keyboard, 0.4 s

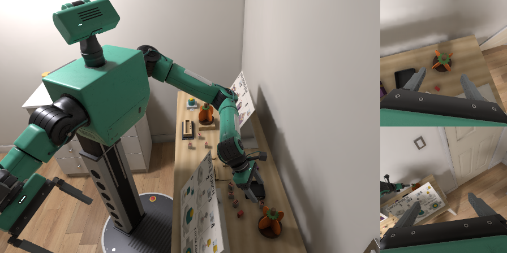R -288 485 290, 73 67 -14, -32 15 -94, 110. L 188 816 604, 47 85 -22, -43 1 -90, 80. Base. Camera 1034, -5 63 78, 100 8 0

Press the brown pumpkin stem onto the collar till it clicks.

L> a1 r1 w1
